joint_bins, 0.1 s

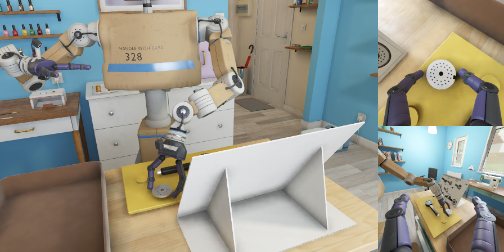R joints 7 53 18 123 -57 32 154, 359 -218 358, 32 95 -7, 95 -32 3, 126, tips 0 -74 146, 0 74 147. L joints 46 8 -47 66 -44 -48 149, 545 58 29, 48 -29 -83, -52 -85 0, 72, tips 0 44 146, 0 -44 147. Torso joints 552. Base. Camera 1210 140 501, -92 1 -38, 2 100 -4

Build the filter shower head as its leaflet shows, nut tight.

128 128 128 128 128 128 128 255 128 128 128 128 128 128 128 128 128 128 128 128 128 115 128 128 128 128 128 128 128 128 128 128
